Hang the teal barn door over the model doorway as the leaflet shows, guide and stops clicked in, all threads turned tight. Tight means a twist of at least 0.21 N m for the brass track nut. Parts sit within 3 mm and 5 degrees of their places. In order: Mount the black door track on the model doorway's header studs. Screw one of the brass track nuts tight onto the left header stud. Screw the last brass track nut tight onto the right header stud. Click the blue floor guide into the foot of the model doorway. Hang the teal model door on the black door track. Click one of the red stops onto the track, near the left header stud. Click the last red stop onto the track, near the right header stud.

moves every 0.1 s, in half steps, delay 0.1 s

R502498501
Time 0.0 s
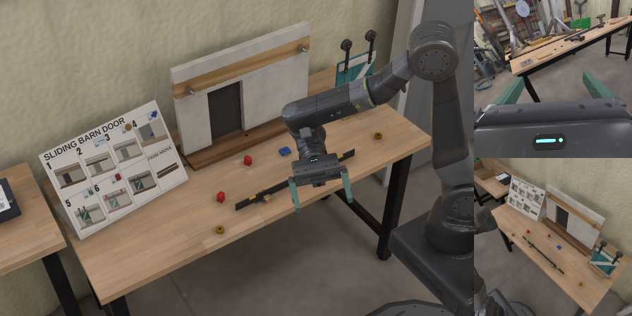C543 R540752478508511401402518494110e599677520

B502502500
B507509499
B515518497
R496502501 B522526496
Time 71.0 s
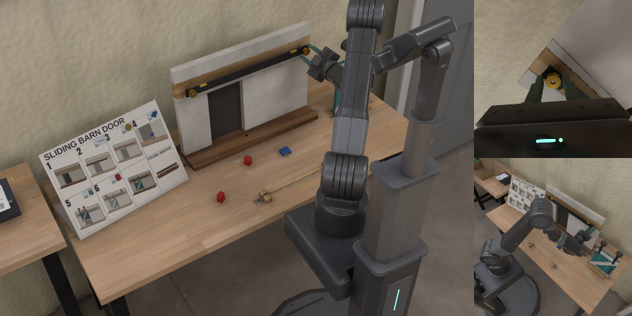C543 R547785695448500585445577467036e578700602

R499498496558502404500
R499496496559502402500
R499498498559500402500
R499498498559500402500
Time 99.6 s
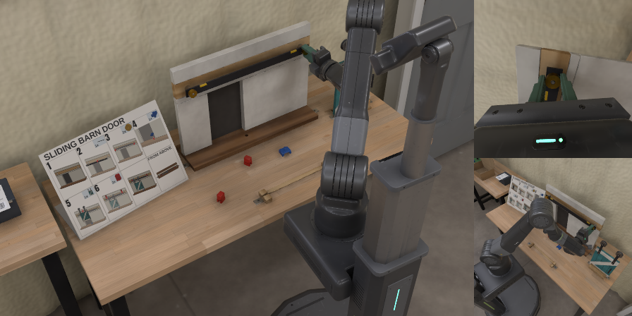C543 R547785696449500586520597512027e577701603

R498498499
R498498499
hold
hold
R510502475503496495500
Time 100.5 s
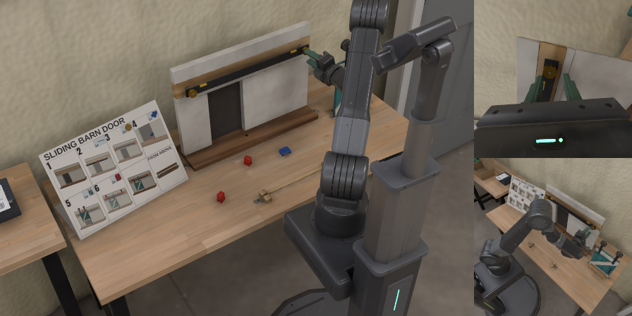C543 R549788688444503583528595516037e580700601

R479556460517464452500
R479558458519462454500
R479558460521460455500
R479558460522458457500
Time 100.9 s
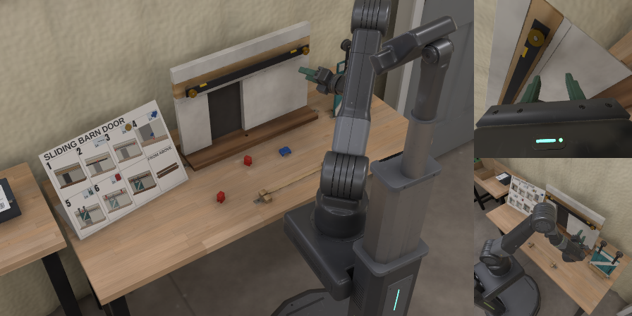C543 R545800680427516566551577538046e582704605

R481556459521456461500
R481556459521456463500
R482554461524454465500
R484552461522452467500
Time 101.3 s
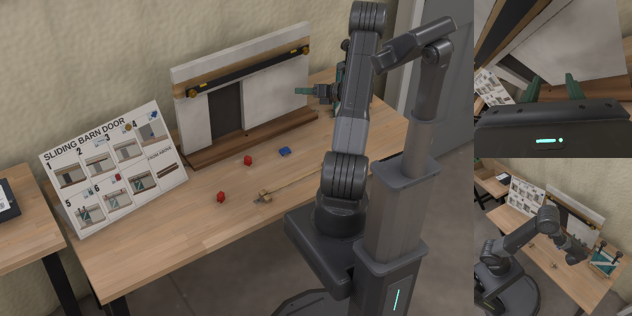C543 R541814671415531544553551567046e580709610

R486554460523452469500
R486552460524450471500
R486552460522448472500
R486550462520446474500
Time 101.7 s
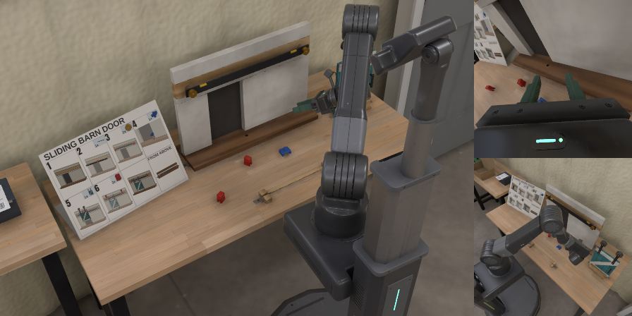C543 R538826663413546518532526591046e576713614

R488552460519446478500
R490550461520444480500
R492548463520444480500
R493544465516446483500
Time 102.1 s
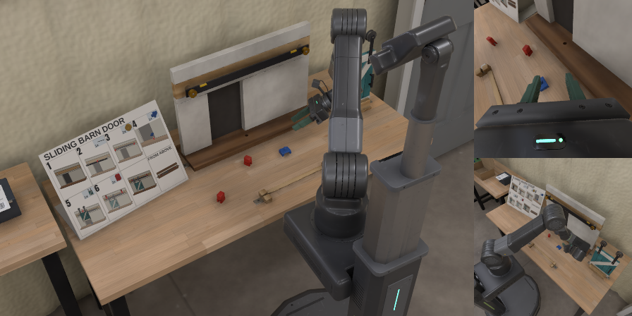C543 R535838655420560490494508599046e569719619

R494540469513452486500
R494530477510462491500
R495520483505474495500
R499510490501486498500
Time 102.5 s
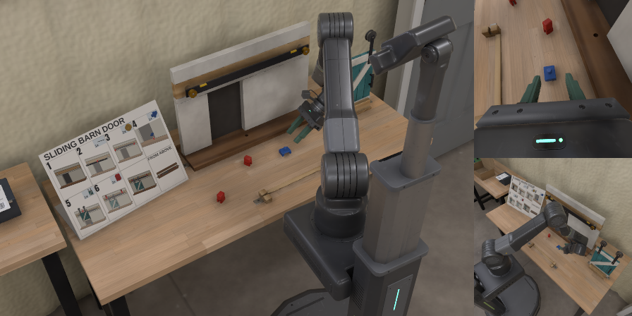C543 R534847649434569470459500591046e560723623

hold
hold
hold
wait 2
R498498499
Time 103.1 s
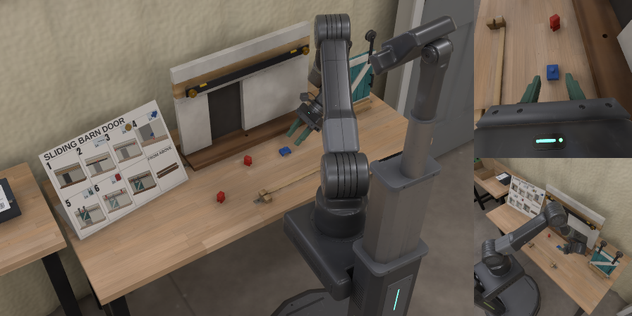C543 R534848648437570467453500588046e559725623

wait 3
R490514492501502498500
R479528485
R475530482
R477526483500502500500
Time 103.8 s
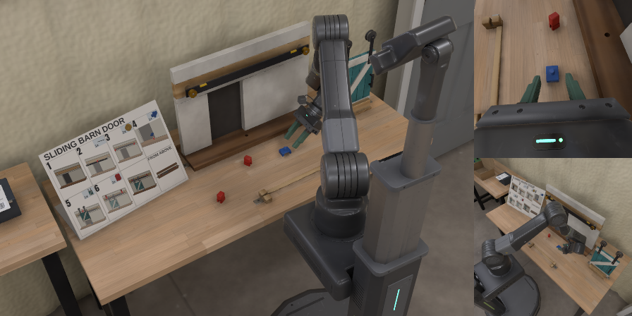C543 R531851646437571468454500589046e557726624

R480522487
R482518488
R490510492
hold
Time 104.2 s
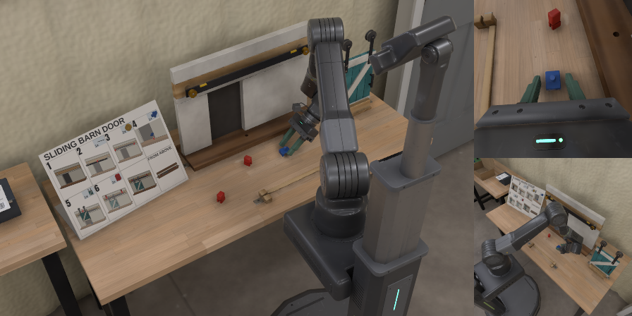C543 R527857644437571468455500589046e554729626

hold
R499498498502500499472
hold
hold
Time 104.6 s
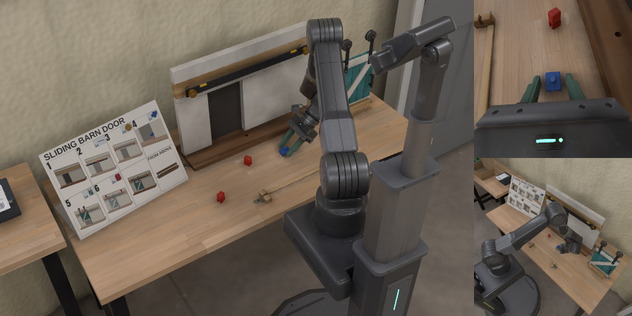C543 R527857643437571469455499589046e554729626

hold
hold
hold
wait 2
R499478498496498491500
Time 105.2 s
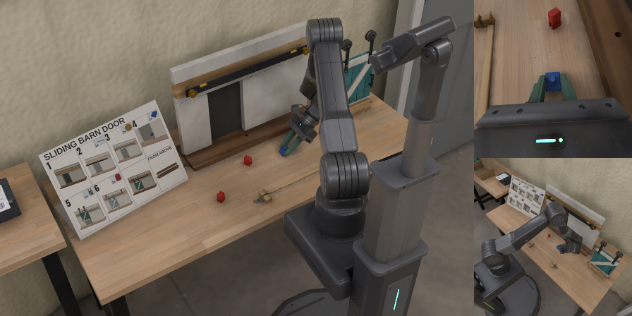C543 R527857643437571469455499589027e554729626

R501460496491498482500
R500472492487496464500
R502494491483496449500
R500504494484498440500
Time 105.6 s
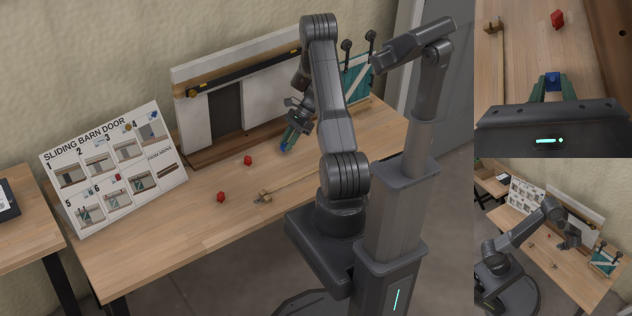C543 R527852642453579461455516588027e549723622

R502506493490500437500
R505504495496502435500
R505504497502504435500
R504504499510504435500
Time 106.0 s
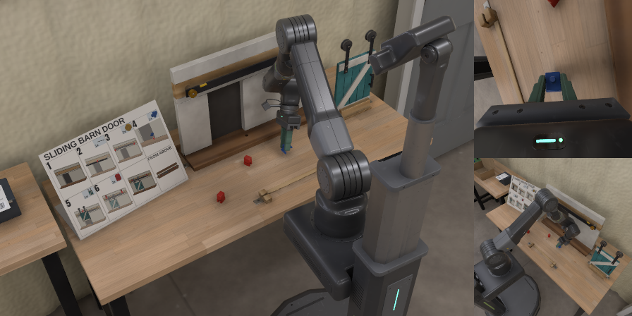C543 R528853642494589455470541586027e533722618

R504502499517502438500
R504502499524502440500
R504500501528502441500
R503498503533502446500
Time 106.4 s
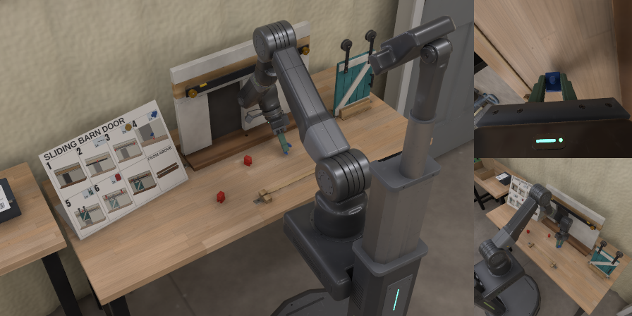C543 R529854642536588468492537592027e517724613

R502498506539500451500
R501500504541496458500
R499500504539494467500
R499510504527496478500
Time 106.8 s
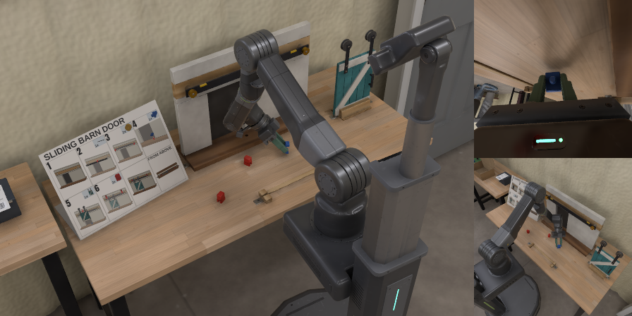C543 R528854643565575492499511599027e504728608

R501520502514498490500
R502514499507500496500
R503504497502500499500
hold
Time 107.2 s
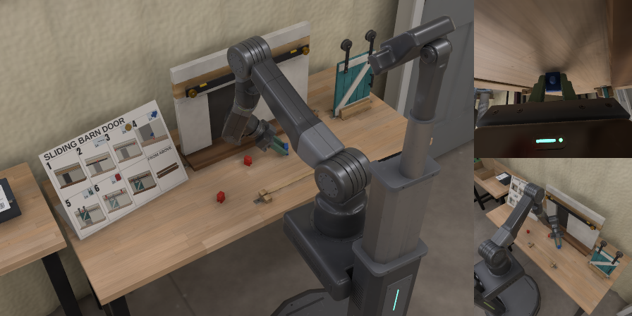C543 R528857644571570501498500600027e499733607

hold
R499500498500500500519
hold
hold
hold
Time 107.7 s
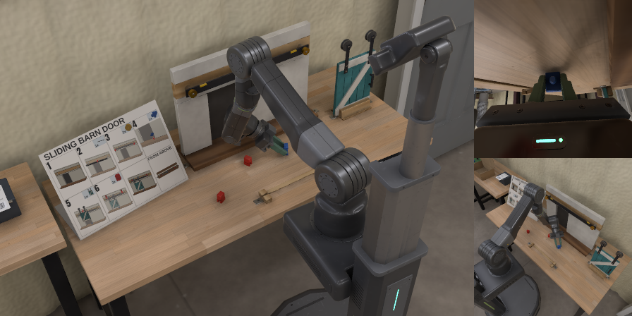C543 R528857644572570502498500600027e499733606

hold
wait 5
R502498499
hold
hold
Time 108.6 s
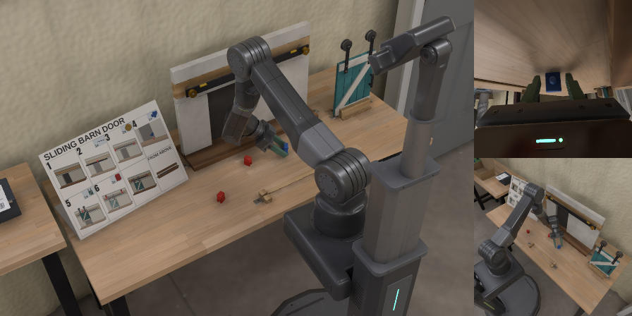C543 R528857644571570501498500600046e499733606

R502500499
hold
R502498499501502504500
R504498499500502516500
R506500498498500533500
R508502500498500548500
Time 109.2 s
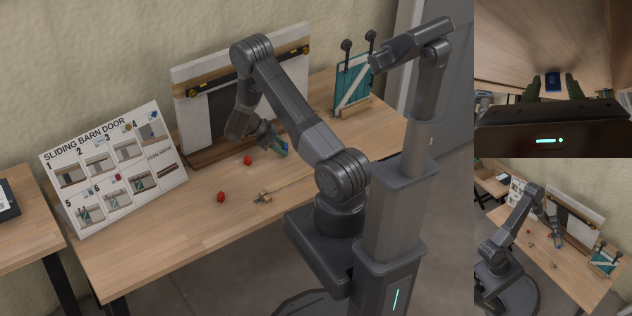C543 R529857644565576501499500600046e501731607

R508500500499500558500
R506498498500500562500
R506496498499500560500
R506496498499500552500
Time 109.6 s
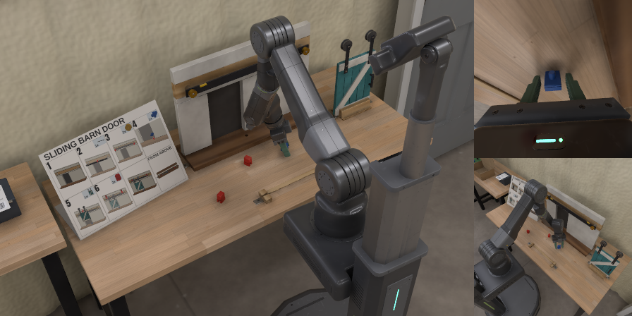C543 R530857644526597500498501600046e516718607

R504496501499500546500
R502494499500500539500
R502492499499500537500
R503494497499500537500
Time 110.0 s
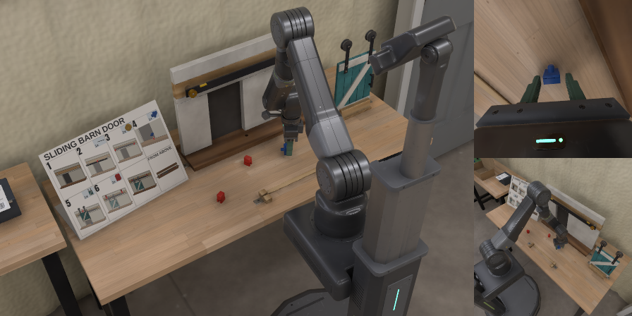C543 R531856644493600500498500600046e529712609

R503494497497500538500
R501492498499500544500
R503490497499500550500
R504486499499500552500
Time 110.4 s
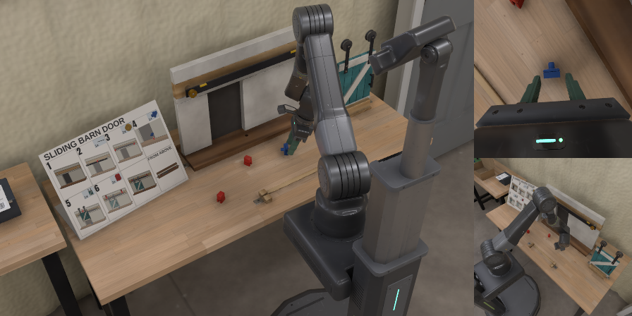C543 R532855644462593499499500600046e544711613

R504484499499500552500
R504486499499498544500
R503490497500498531500
R499494496500500516500
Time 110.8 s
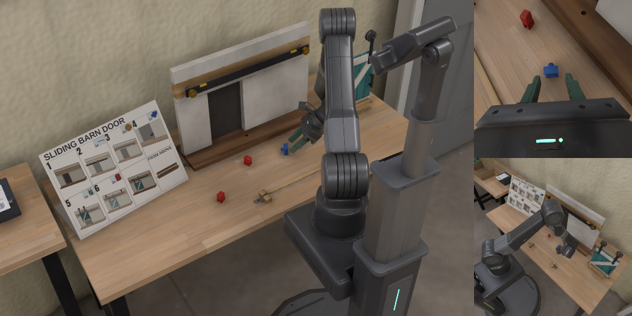C543 R533852645433574499498500600046e561717619

R499498496500500506500
hold
hold
hold
hold
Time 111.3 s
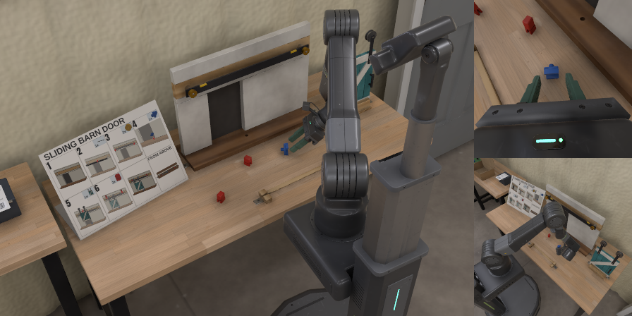C543 R533852644429571499498500600046e565719620

R499500496
R497500495
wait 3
R491506498
R483512496
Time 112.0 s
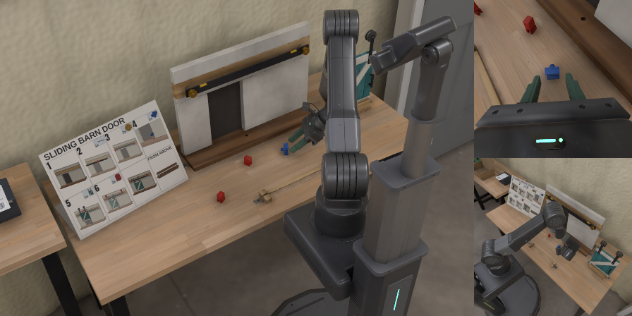C543 R533852644429571499498500600046e565719620

R481514497
R485510498
hold
hold
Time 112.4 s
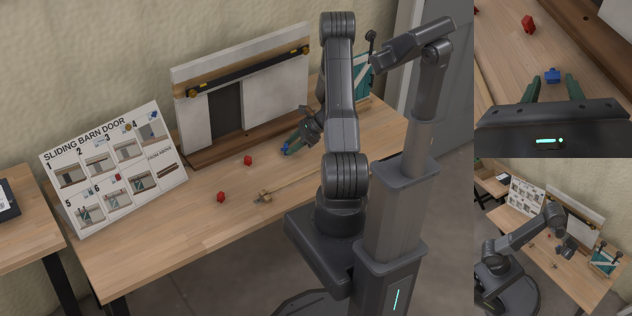C543 R529855644429571499498500600046e562722622

R499498498500502500460
R499500498500500500460
R499500498500500500460
R499498498500500500460
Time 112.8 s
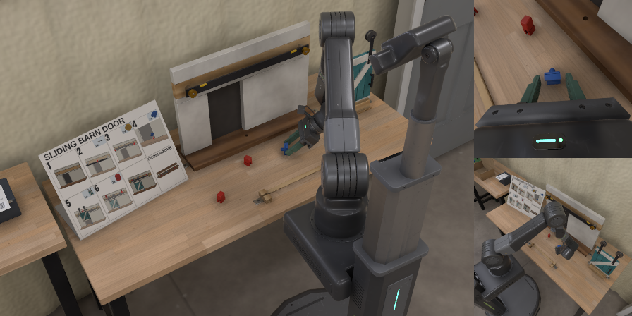C543 R529855644429571499499500600040e562722622

hold
hold
hold
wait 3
R494478500507494494500
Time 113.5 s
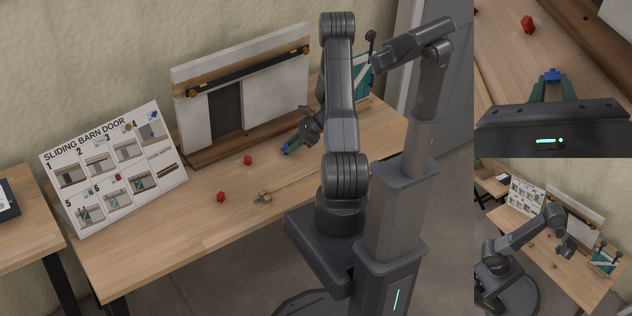C543 R529855644429571499499500600027e562722622

R488458501513486488500
R482466503523476477500
R475486508532466471500
R470494512535460468500
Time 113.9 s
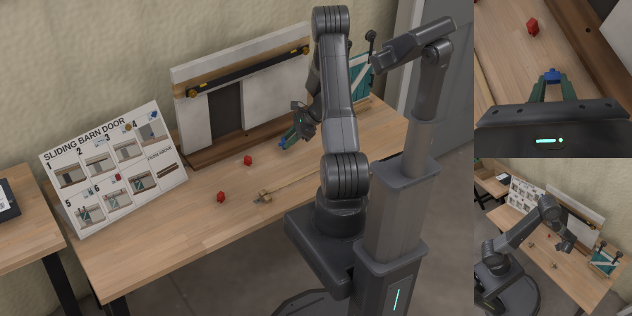C543 R526849645439579500484488598027e556714616

R471496514537458468500
R471494514539456469500
R469494514540456471500
R467494515540456473500
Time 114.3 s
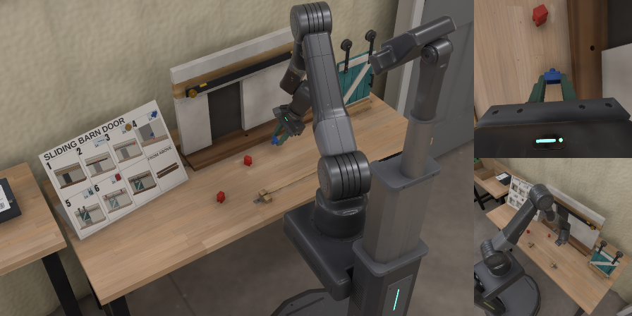C543 R519848648458591507448470580027e542708610

R467494515539454473500
R467492517539454473500
R465492517539454475500
R463490518540454477500
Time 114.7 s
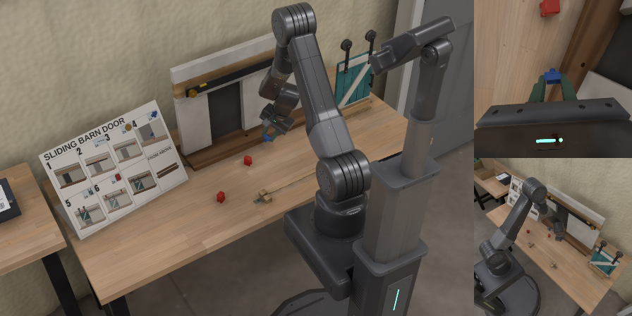C543 R512847652472593523418464545027e530706604

R461490518540454479500
R459490519543452481500
R461492518543452481500
R464494520541454481500
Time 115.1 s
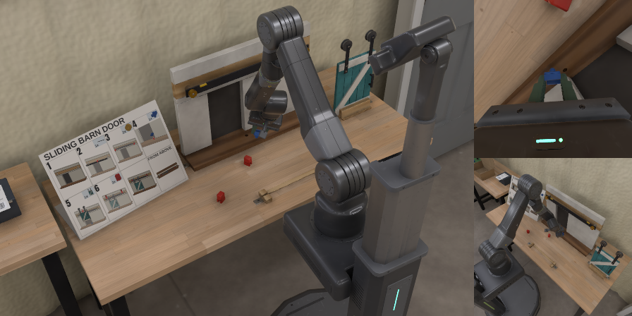C543 R503845657475587542404472501027e520706599

R464498522541454481500
R469506523539454484500
R477510523536460487500
R484510517529470491500
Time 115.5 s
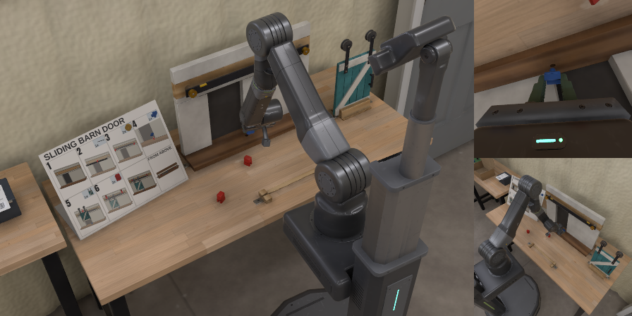C543 R495846662468576557408491461027e513711600

R490510511519478493500
R497506505510488497500
R501500502
hold
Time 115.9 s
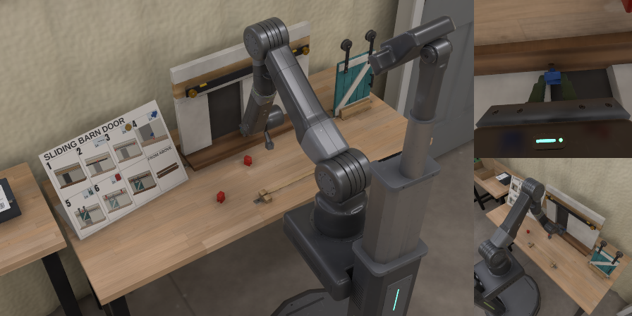C543 R493848664463570561414500448027e511717604

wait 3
R502498499
R504498501
hold
hold
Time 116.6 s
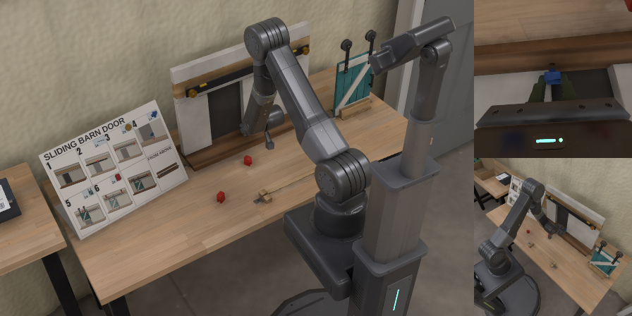C543 R493847665463570561414500448027e512717604

hold
R499506498499500498500
R499514496
R499516496
R501512498
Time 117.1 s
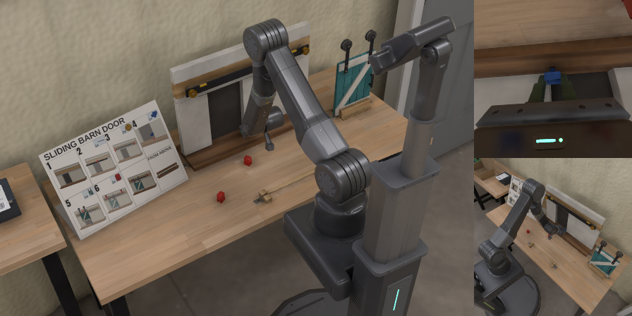C543 R493850664464571561414501448027e511718605

R502512499
R501514498
R501512498
R501510498
